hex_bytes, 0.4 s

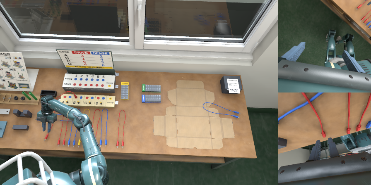R -577 1384 421, -17 74 -65, 97 0 -25, 23. L -709 1080 109, 0 100 0, 94 0 34, 110. Base. Camera 2196, 1 89 45, 100 -1 0

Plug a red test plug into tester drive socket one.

7E27F39C4857812875CB7800800800800800800000800800800
